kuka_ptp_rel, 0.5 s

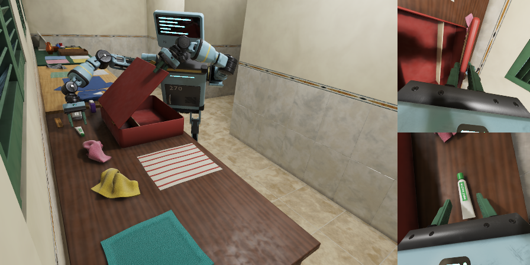R joints -28 126 16 61 -11 48 105, 615 -545 49, 42 32 -85, 62 -79 0, 59. L joints 141 12 -75 81 -86 69 -70, 559 -98 361, 38 -58 -72, 41 -59 70, 20. Torso joints 356. Base. Camera 1812 151 654, -89 0 -45, -4 100 6

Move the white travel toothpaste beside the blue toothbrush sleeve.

R: PTP_REL {A1 -7.28, A2 2.19, A3 3.52, A4 -3.23, A5 2.96, A6 -1.93, A7 -1.79}
L: GRIP(20.2)
